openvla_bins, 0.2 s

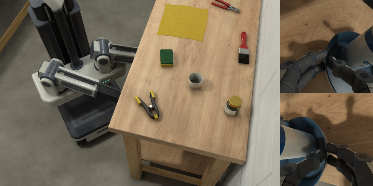R 132 100 2023, 56 14 82, -15 99 -7, 0, tips 0 -8 145, 12 6 146, -12 6 146. L 218 14 2071, 6 98 17, -91 12 -41, 0, tips 0 7 145, 12 -6 146, -12 -7 147. Camera 2086, -3 -53 -84

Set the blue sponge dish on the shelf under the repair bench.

154 106 146 126 121 118 0 128 128 128 128 128 128 128 128 128 149 103 149 129 122 116 0 128 128 128 128 128 128 128 128 128
